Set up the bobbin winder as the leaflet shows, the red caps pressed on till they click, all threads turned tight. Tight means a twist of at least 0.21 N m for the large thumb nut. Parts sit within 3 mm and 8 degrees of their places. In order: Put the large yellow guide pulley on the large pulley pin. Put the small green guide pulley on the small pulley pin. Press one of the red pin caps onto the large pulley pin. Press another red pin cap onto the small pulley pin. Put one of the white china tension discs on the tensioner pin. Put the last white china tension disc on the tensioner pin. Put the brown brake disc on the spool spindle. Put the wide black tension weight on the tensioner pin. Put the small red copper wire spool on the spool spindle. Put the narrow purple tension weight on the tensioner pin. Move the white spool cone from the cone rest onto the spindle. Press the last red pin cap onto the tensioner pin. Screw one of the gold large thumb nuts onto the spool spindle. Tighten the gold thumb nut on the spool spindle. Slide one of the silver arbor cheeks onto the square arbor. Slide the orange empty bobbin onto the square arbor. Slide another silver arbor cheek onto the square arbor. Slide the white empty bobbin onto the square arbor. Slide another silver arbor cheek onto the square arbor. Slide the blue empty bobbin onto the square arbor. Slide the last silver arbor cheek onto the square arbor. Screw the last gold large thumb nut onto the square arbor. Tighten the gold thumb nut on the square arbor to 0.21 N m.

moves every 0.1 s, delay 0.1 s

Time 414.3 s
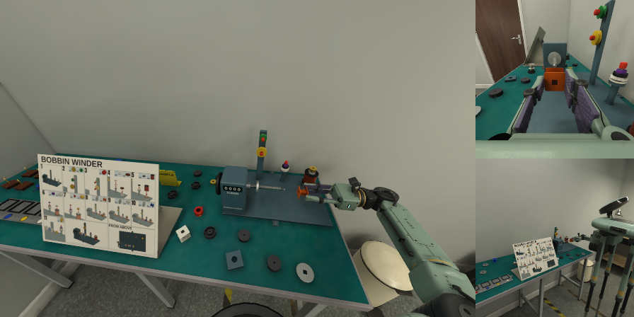C535 R562613348401501514514500599035e587598257

R477496504
R476497504
R481498503501501500500e501498494
R487499502
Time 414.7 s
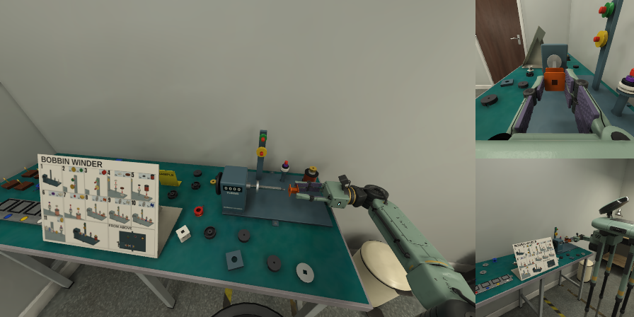C535 R553612349401501514514500599035e588599255

R491500501
R492501501
R492500501
R492500501
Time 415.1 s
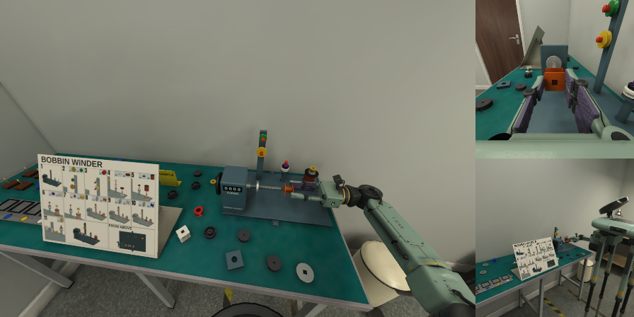C535 R549612350401501515515500599035e588599254

R491500501
R491500501
R489500501
R485500502
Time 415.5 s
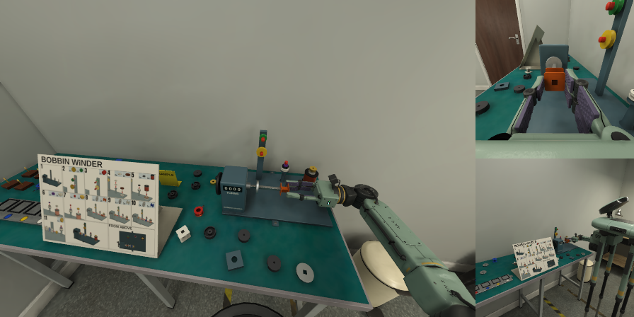C535 R545612350401501515515500599035e588599253

R481500503
R478500503e500499500
R477500503e501496502
R477500503e500499501
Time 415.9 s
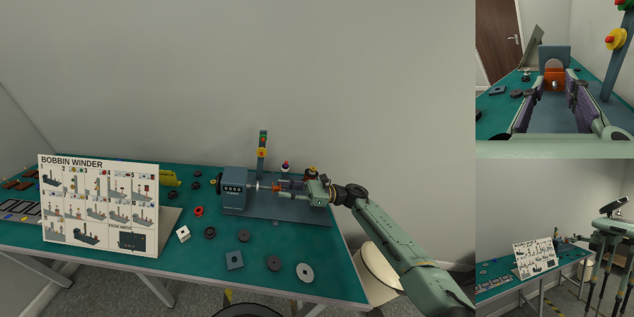C535 R538612351401501515515500599035e588600253

R477500503
R478500503
R478500503
R478500503
